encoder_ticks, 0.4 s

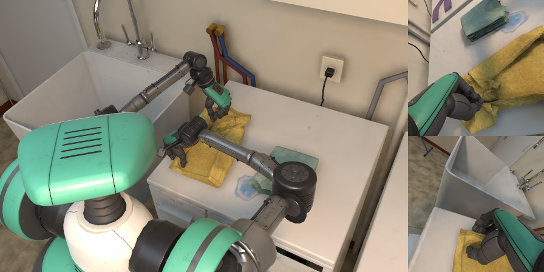R joints 88 14 -93 92 -109 51 -167, 449 151 866, 0 -3 -100, 36 93 -3, 35, tips 15 22 124, 21 72 125, 4 72 125, -13 71 122, -28 72 109. L joints 79 14 -50 47 70 -88 -54, 635 120 902, -6 26 -96, -21 94 26, 0, tips 13 -42 123, 21 -46 124, 2 -49 126, -13 -47 122, -28 -49 110. Torso joints 232. Base. Camera -197 -417 1831, 57 40 -71, 50 -86 -9
3044,2204,995,3098,810,2626,149,35,15,22,124,21,72,125,4,72,125,-13,71,122,-28,72,109,2949,2212,1480,2579,2846,1044,1432,0,13,-42,123,21,-46,124,2,-49,126,-13,-47,122,-28,-49,110,232,0,0,2048

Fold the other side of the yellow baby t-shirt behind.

3041,2219,995,3115,807,2620,152,22,15,28,124,21,64,125,4,64,125,-13,64,122,-28,66,109,2949,2213,1480,2580,2846,1044,1432,0,19,-71,107,19,-30,115,5,-38,120,-13,-48,122,-28,-50,110,232,0,0,2048
